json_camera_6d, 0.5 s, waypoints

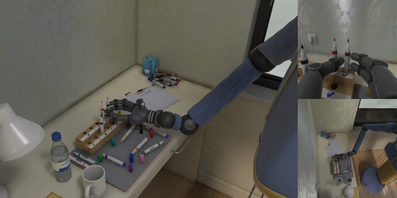R -172 45 1396, -95 -18 27, 32 -51 80, 16, tips 0 -20 176, 15 18 178, -15 18 178. Base. Camera 922, 3 -83 -56
{"arm": {"position": [-0.172, 0.045, 1.396], "rotation": [0.008, -0.845, -0.535, 0.319, -0.505, 0.802], "gripper": 0.016, "thumb": [0.000, -0.020, 0.176], "index": [0.015, 0.018, 0.178], "middle": [-0.015, 0.018, 0.178]}, "base": [0.000, 0.000, 0.000]}

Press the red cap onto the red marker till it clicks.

{"arm": {"position": [-0.149, 0.041, 1.386], "rotation": [-0.151, -0.752, -0.642, 0.195, -0.659, 0.726], "gripper": 0.012, "thumb": [0.000, -0.017, 0.176], "index": [0.015, 0.016, 0.178], "middle": [-0.015, 0.018, 0.178]}, "base": [0.000, 0.000, 0.000]}
